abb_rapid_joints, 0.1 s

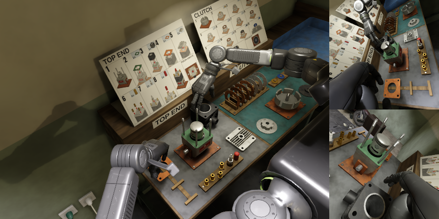R joints 72 33 -75 67 108 -73 -70, 525 -139 975, 0 -1 -100, -11 99 -1, 96, tips 15 -12 123, 23 106 124, 6 106 125, -10 40 67, -21 39 60. L joints 77 82 -73 129 100 -58 -15, 337 239 1090, 0 0 -100, -50 87 0, 18, tips 17 -24 106, 17 -69 108, 6 -44 74, -10 -40 66, -21 -39 60. Torso joints 392. Base. Camera -42 435 1787, 58 -37 -72, -62 -78 -10
T_ROB_R: MoveAbsJ [71.5,32.9,-75.0,66.8,108.1,-73.1,-70.0], vmax, fine, tool0;
T_ROB_R: g_MoveTo 96.0;
T_ROB_R: Set_thumb [15.1,-12.3,123.0];
T_ROB_R: Set_index [23.2,105.6,124.3];
T_ROB_R: Set_middle [6.1,106.3,125.3];
T_ROB_R: Set_ring [-10.0,39.8,66.5];
T_ROB_R: Set_little [-21.1,39.2,59.7];
T_ROB_L: MoveAbsJ [76.7,81.5,-73.1,129.1,99.6,-57.9,-14.8], vmax, fine, tool0;
T_ROB_L: g_MoveTo 17.8;
T_ROB_L: Set_thumb [16.7,-23.5,106.5];
T_ROB_L: Set_index [17.2,-69.0,107.7];
T_ROB_L: Set_middle [6.0,-43.6,74.3];
T_ROB_L: Set_ring [-9.6,-40.1,66.3];
T_ROB_L: Set_little [-21.0,-39.3,59.6];
Set_torso [391.7];
Set_base [0.0,0.0,0.0];

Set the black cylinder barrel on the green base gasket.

T_ROB_R: MoveAbsJ [71.2,32.9,-75.0,66.6,108.0,-72.9,-70.3], vmax, fine, tool0;
T_ROB_R: Set_thumb [14.9,-12.0,123.1];
T_ROB_R: Set_index [23.1,105.6,124.2];
T_ROB_R: Set_ring [-10.1,39.6,66.7];
T_ROB_R: Set_little [-20.8,39.3,59.7];
T_ROB_L: MoveAbsJ [76.7,81.5,-73.1,129.2,99.6,-57.9,-14.8], vmax, fine, tool0;
T_ROB_L: g_MoveTo 17.0;
T_ROB_L: Set_thumb [16.7,-24.3,106.0];
T_ROB_L: Set_index [17.1,-66.7,107.0];
T_ROB_L: Set_middle [6.5,-43.2,74.0];
T_ROB_L: Set_ring [-9.7,-40.1,66.2];
T_ROB_L: Set_little [-20.8,-39.4,59.5];
Set_base [0.1,0.0,0.0];
